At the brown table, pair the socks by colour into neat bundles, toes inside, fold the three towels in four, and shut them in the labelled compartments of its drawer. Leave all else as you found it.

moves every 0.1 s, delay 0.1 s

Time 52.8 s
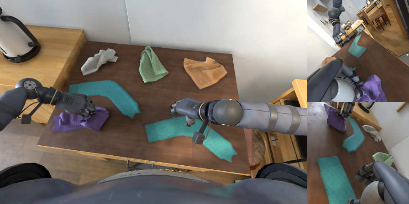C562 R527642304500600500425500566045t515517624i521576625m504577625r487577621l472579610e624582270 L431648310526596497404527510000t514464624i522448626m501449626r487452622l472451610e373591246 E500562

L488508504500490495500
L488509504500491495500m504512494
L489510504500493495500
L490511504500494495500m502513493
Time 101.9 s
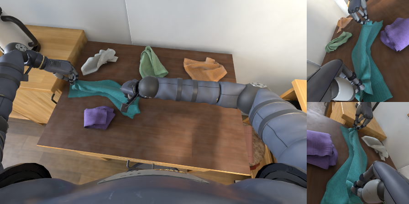C562 R474651330499600501426499567000t512543624i521543623m504554625r487547622l472549609e573597302 L401651355501600500402501481000t511452622i521457623m500447628r487453622l472451609e389596279 E500562

R495510487 L496510490500501499500
R496511488 L497511493
R496511489 L498511495500500500500
R497509491 L499509496
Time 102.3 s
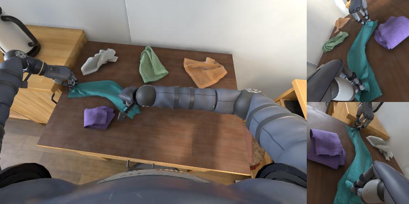C562 R472656325499600501426499567000t512543624i521543623m504554625r487547622l472549609e571601299 L399656352502600500402502481000t511452622i521457623m500447628r487453622l472451609e387597275 E500562

R498507494 L500507498
R498506495 L500505499
hold
hold
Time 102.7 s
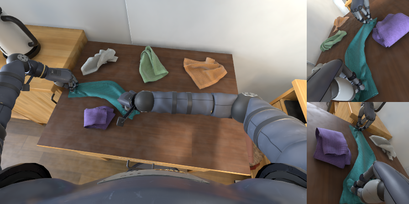C562 R470659322499600501426498567000t512543624i521543623m504554625r487547622l472549609e570603297 L399659351502600500402502481000t511452622i521457623m500447628r487453622l472451609e387598274 E500562

L500500500
hold
Rt507531484i498487493 Lt508474486i498513493
R501500501t505519491i500499499m500497498r500507501l498506501 Lt507485492i499504497m504509494r500495501l499495501
R501499503t504495498i501514502m500510500r499516501l498516501 L499499500t505507500i501487502m503495497r500487501l499487501
R501499504t503480501i502529503m500516500r499522500l499523501 L498499500t504522503i501478503m502488499r499479500l499480500
R501499503t503474502i501528502m501514500r500520499l502521499 L497499500t504527504m502490497r500484499l501483499
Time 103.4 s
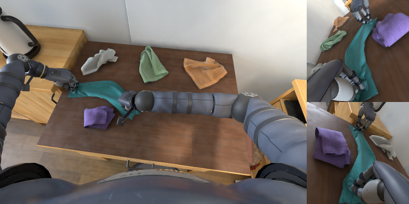C562 R471659323499600501426499567000t512544623i522548624m503557625r487554622l471556610e570603298 L399658351502600500402502481000t512451621i521454623m502444627r487447622l471445610e387598274 E500562

R501499502i499516500m500512501r501512499 L497498499t505524503i500487501m502488498r500490499l501492499
R501499502t500492500i498505499r501506500 L498497499t501508500i500493499m501494499l501496499
R501499501m500503500 L498497499i500495500
R501499501 L498497499t499498500
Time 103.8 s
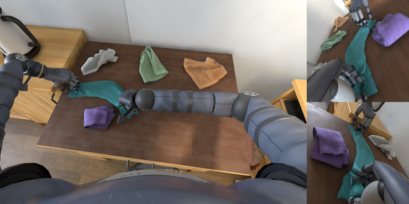C562 R471658324499600501426498567039t515519624i521573626m504574626r487574622l473576609e570603298 L398658351502600500402502481030t516477624i521435625m504430625r487431621l472429609e387597274 E500562

L499497500
R501500500 L500497500
L500496500
L500496500
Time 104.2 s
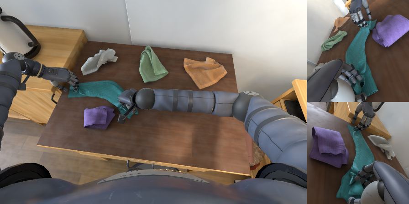C562 R471658324499600501426498567040t515519624i521574625m504574625r487575622l473576609e571603298 L397656350502600500402502481030t515476624i521431626m504430625r487430621l472428609e386597274 E500562

L500496500
L500496500
R500501500 L500497500
L500497500
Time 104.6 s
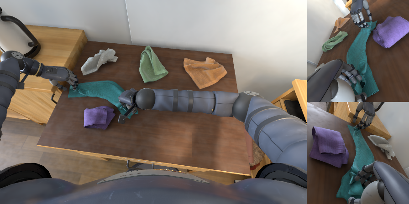C562 R472658324499600501426498567040t515519624i521574625m504574625r487575622l473576609e571603298 L397655350502600500402502481030t515476624i521431626m504430625r487430621l472428609e386596274 E500562

L500496500
R500500500 L500496499
hold
hold
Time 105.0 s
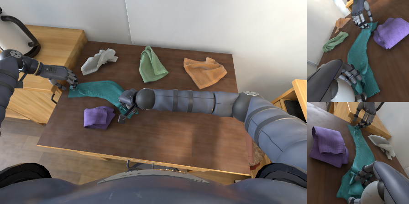C562 R471658324499600501426498567040t515519624i521574625m504574625r487575622l473576609e571603298 L397653350502600500402502481030t515476624i521431626m504430625r487430621l472428609e385596273 E500562

hold
Li499489500
Li499486501
Li499486500
Li500486499
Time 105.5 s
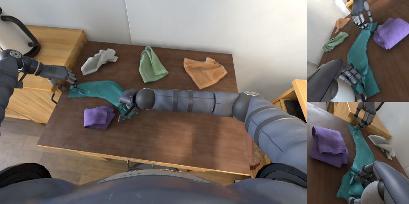C562 R471658324499600501426498567040t515519624i521574625m504574625r487575622l473576609e571603298 L397653350502600500402502481035t515476624i521422626m504430625r487430621l472428609e385596273 E500562

Li501487499
hold
Li500496500
hold
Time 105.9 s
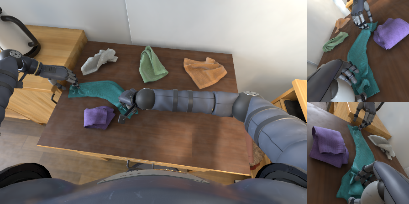C562 R471658324499600501426498567040t515519624i521574625m504574625r487575622l473576609e571603298 L397653350502600500402502481043t515476624i521405625m504430625r487430621l472428609e385596273 E500562

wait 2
R499502499500501500500
R498503498
R497503498501501501500
R497503499
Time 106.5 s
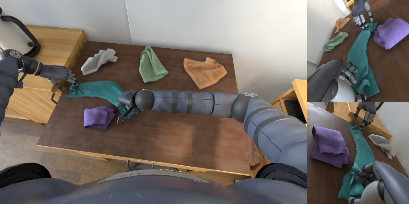C562 R471659324498600501427498568040t515519624i521574625m504574625r487575622l473576609e570603298 L397653350502600500402502481043t515476624i521404625m504430625r487430621l472428609e385596273 E500562

R498502499500501500500
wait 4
R500501500i501501500
hold
R500501499
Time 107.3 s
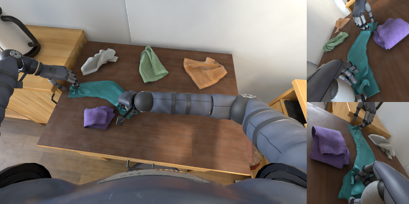C562 R470660324498600501427498569040t515519624i521574625m504574625r487575622l473576609e569604297 L397653350502600500402502481043t515476624i521404625m504430625r487430621l472428609e385596273 E500562

R500502499i500501500
hold
hold
R501502500
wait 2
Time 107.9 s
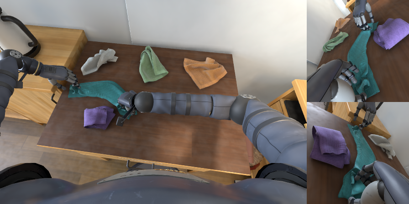C562 R470660324498600502427497569040t515519624i521574625m504574625r487575622l473576609e569605297 L397653350502600500402502481043t515476624i521404625m504430625r487430621l472428609e385596273 E500562

R500502500t500504500i500497500m500496500r500495500l500496500
R499502501t500505500i500496500m500495500r500494500
R499503502i500496500m500495500r500494500l500495500
R499503502t500504500i500496500m500495500r500494500l500495500
R499503502t500504500i500496500m500495500r500494500l500495500
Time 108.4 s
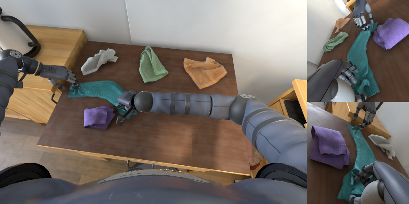C562 R469661324498600502427497569031t515524624i521570625m504570625r487568622l473571609e569605297 L397653350502600500402502481043t515476624i521404625m504430625r487430621l472428609e385596273 E500562

R499503502t500504500m500495500r500494500l500495500
R499503502t500504500i500497501m500495500r500494500l500495500
R499503502t500504500i500497501m500495500r500494500l500495500
R499504502t500504500i500497501m500495500r500494499l500495500
